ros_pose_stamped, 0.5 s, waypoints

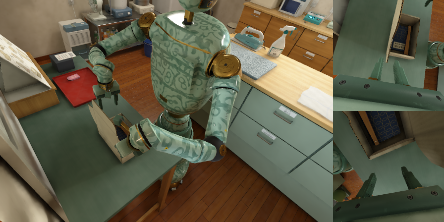R 406 -131 116, 0 0 -100, 98 -18 0, 65. L 506 176 198, -2 -49 -87, -100 3 1, 26. Base. Camera 712 505 785, -54 -45 -71, -73 68 12
right_pose: {position: {x: 0.4059, y: -0.1305, z: 0.1164}, orientation: {x: 0.769, y: 0.639, z: 0.001, w: 0.000}}
right_gripper: {position: 0.0653}
left_pose: {position: {x: 0.5056, y: 0.1763, z: 0.1983}, orientation: {x: 0.676, y: -0.692, z: 0.173, w: 0.184}}
left_gripper: {position: 0.0265}
base: {forward: 0.0000, left: 0.0000, turn_left: 0.000}

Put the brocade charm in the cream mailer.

right_pose: {position: {x: 0.4075, y: -0.3153, z: 0.1111}, orientation: {x: 0.925, y: 0.379, z: -0.003, w: -0.002}}
right_gripper: {position: 0.0730}
left_pose: {position: {x: 0.5053, y: 0.1762, z: 0.1984}, orientation: {x: 0.676, y: -0.692, z: 0.173, w: 0.183}}
